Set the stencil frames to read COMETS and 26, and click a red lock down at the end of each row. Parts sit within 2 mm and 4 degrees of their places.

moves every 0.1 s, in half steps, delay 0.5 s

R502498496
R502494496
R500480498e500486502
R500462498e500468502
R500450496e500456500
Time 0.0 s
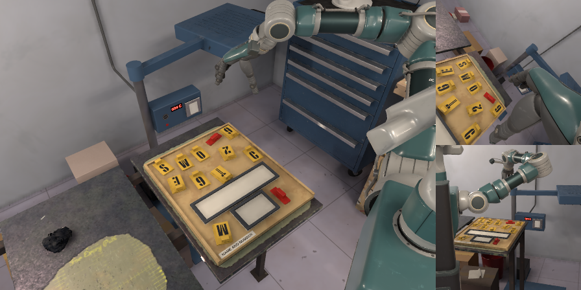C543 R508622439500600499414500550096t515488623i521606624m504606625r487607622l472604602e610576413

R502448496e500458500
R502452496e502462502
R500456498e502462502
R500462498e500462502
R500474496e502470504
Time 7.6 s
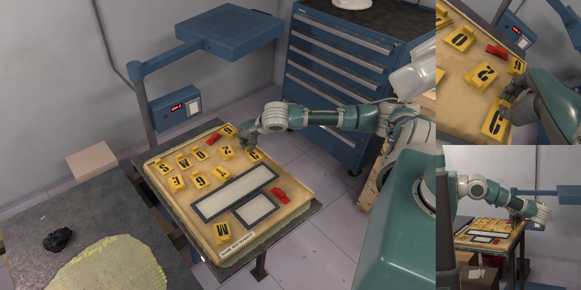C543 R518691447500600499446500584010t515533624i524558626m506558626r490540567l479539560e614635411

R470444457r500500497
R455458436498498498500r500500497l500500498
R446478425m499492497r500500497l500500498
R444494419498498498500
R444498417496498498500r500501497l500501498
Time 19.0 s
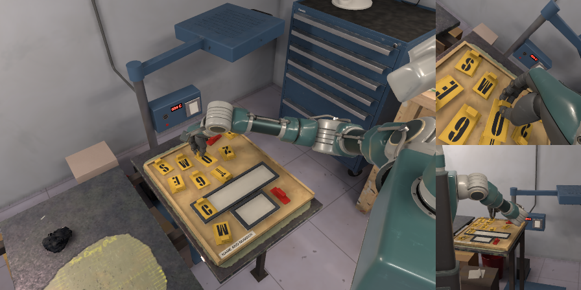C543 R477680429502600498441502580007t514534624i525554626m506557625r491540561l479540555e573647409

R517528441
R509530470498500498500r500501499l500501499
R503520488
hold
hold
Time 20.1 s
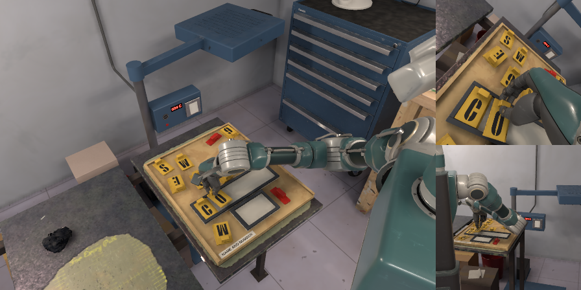C543 R487686397505600493442508581007t515534625i525555626m506557625r490542556l478542551e578657402

R498502500504500502500
R500502498508500504500t504519493r499501500
R500502494510500507500
R500502492510500507500
R500502492
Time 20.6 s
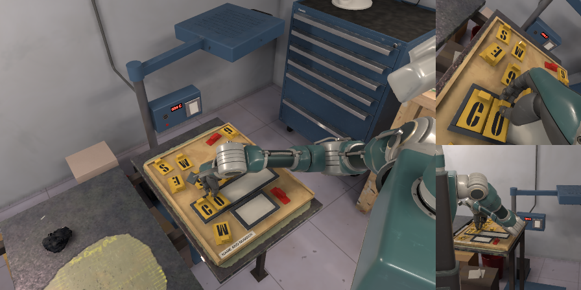C543 R487689397503599490450510586007t515534625i525555626m506557625r490542556l478542551e577659399

R498502494502500502500
hold
R500500496
hold
Rt503514495i498492497m500494497
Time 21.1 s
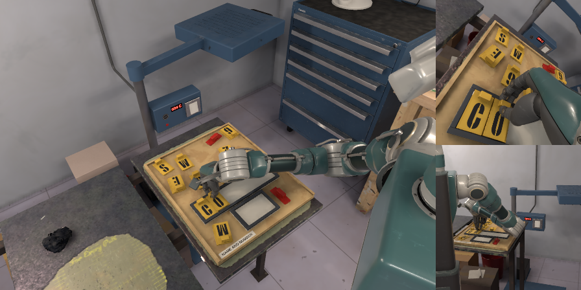C543 R486690397499600497450502587007t515534624i525555626m506557625r490543556l478542551e578659399

R500502496t501505499i499497499m500498499
Rt500499500i500501500m500501500
Rt500499500i500502500m500501500
Rt500499500i500502500m500502500
R502500498t500498500i500502500m500502500
R502496498t501495500i500507500m500506500r500499501l500499501
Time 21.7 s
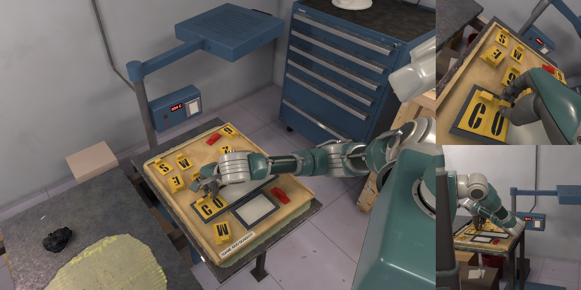C543 R486690397498600497450501587007t515533624i525555626m507557625r490543556l478542551e578660398

R502484498t501491500i500515499m500510500r500497503l500500503
R500470496502494500500t500494500i499513499r500498506l500499504
R503462484502466500500t500498500i499506500l501498505e517474529
R508462468502434500500e542460544
R514476457502414500500r500500502e556452545
R514490453502406502500i500499500r500500502l500500502e558448543
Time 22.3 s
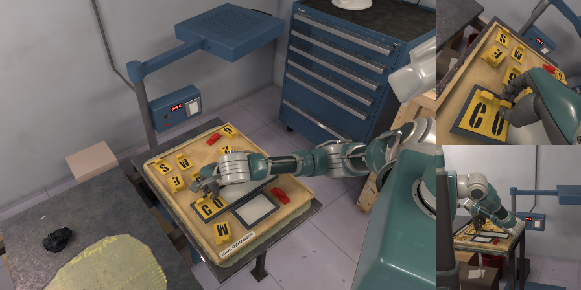C543 R486690396498600497450501587015t515530625i525559626m507561625r490542556l478542551e578660398

R512498451500404502500
R512500451500402500500r500500502
R512498451500402500500r500500502l501500501
R512500451500402502500
R512500453500404502500l501499501
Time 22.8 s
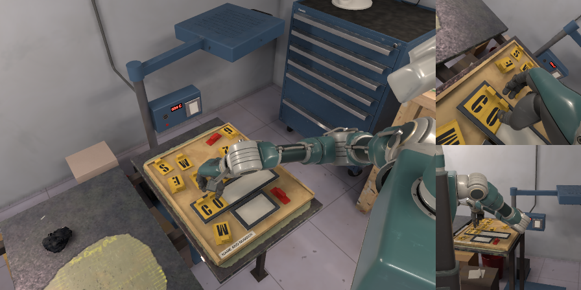C543 R488683391499600499420500559030t515525625i524570626m507569625r490540562l478540557e585652406

R512500453500404502500
R512498453500402500500
R512498451500402500500
R510500451500402500500
R512502451500404498500
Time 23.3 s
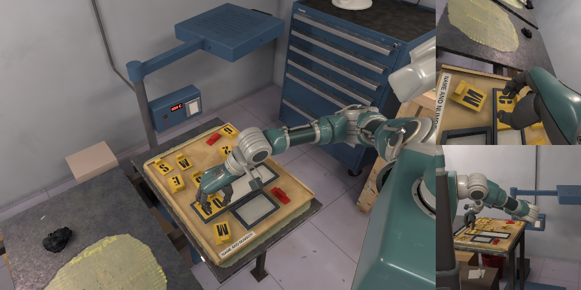C543 R491683378500600499406499466029t515525625i524569626m507569625r490540566l479540559e590639415

R512502455500410498500
R510506459500420500500
R507512472500442500500
R505514482502464500500
R504510490502482498500
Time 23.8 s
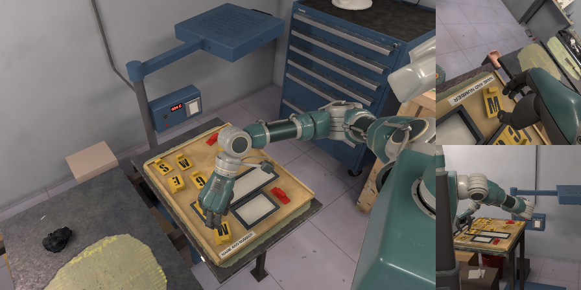C543 R494682368499600500459500409029t515525625i524569626m507569625r490540566l479539560e579639415

hold
R500500498
hold
R500502498t500504500i500497500m500497500
R500512498500502502500t500506500i500495500m500495500
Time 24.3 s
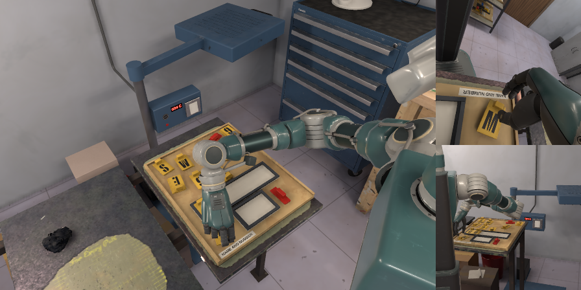C543 R496685359500600500520500402029t515525625i524569626m507569625r490540566l479539560e563641411

R500522500i500495500m500495500
R502524500t500505500i500494500m500495500
R502522498t500505500i500494500m500495500
R502516498500502500500t500505500i500494500m500495500
R500508498t500505500i500494500m500495500
Rt500501500m500495500
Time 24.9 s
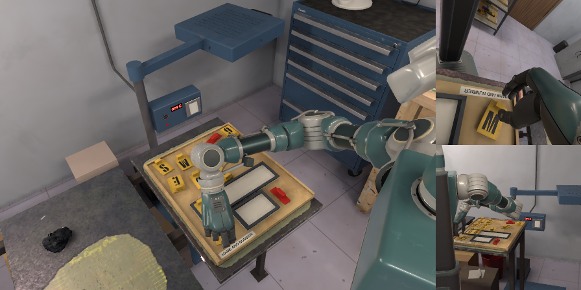C543 R496686359500600500522500402023t515528625i524567626m507567625r490540566l479539560e562642411

Rt500504499i499497499m500498499
Rt501511496i499495497m499496497r500500498l500500498
R500498500t501518493i498492496m499494496r500500497
R500486498t501518493m499493496l501500497
R500468500500504500500i498491497r500500497
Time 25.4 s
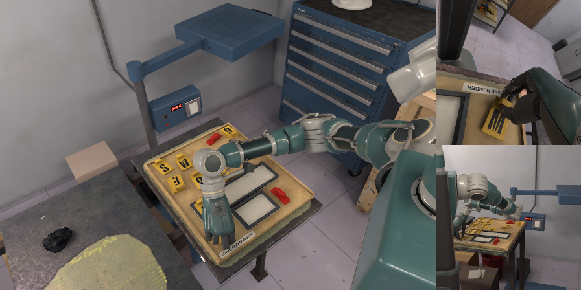C543 R496691359500600500521500402010t515534625i524559626m507559626r490540566l479539560e563643410

R501450512500528500500t502516494r500500497l501501497
R501444528498554500500
R504460542498576498500r500500497l500500498
R502480550498590496500l500500498
R500494550498596496500r500501497l500500498
